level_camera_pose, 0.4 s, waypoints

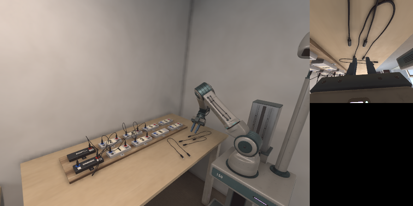R 347 570 1094, -45 77 -46, 72 1 -69, 26. Base. Camera 646, 1 30 96, 100 -4 0
R587643523455577454572501431026 B500500500

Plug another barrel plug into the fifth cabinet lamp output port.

R593652523436565460553500415026
